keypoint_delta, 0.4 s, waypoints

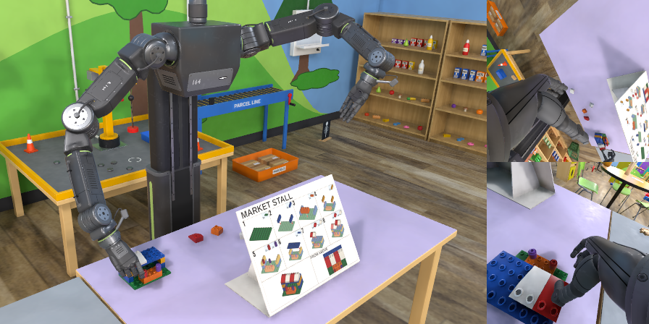R -288 810 1134, 17 92 36, 68 16 -72, 35, tips 16 7 92, 12 71 93, 6 37 62, -8 33 55, -18 32 50. L 379 424 1525, -57 60 -56, -1 -69 -72, 81, tips 13 10 103, 18 -89 104, 3 -90 105, -11 -90 102, -24 -88 86. Base. Camera 865, 1 37 93, 100 -3 0

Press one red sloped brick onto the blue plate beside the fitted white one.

R504492498502500499503499499t493500502m500500499r500500500l501500500 L499500497501500500501500500i500500500m500500500
